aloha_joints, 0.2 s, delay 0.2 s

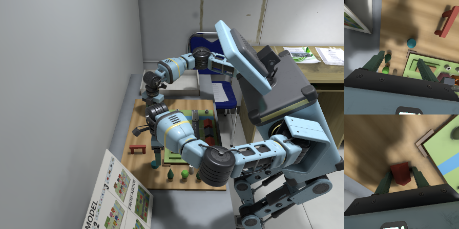R joints 128 33 -103 74 -82 82 -23, 625 -240 26, 0 0 -100, -88 47 0, 56. L joints 134 33 -94 89 100 -93 56, 563 174 122, 0 0 -100, 0 -100 0, 89. Torso joints 335. Base. Camera 473 1008 952, 3 -80 -60, -100 -3 -1
[2.346, 0.581, -1.643, 1.550, 1.750, -1.622, 0.972, 0.81, 2.239, 0.580, -1.806, 1.285, -1.432, 1.427, -0.399, 0.51, 0.335, 0.000, 0.000, 0.000]

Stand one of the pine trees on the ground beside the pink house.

[2.347, 0.581, -1.643, 1.550, 1.751, -1.623, 0.971, 0.81, 2.241, 0.580, -1.805, 1.285, -1.431, 1.429, -0.399, 0.36, 0.335, 0.000, 0.000, 0.000]
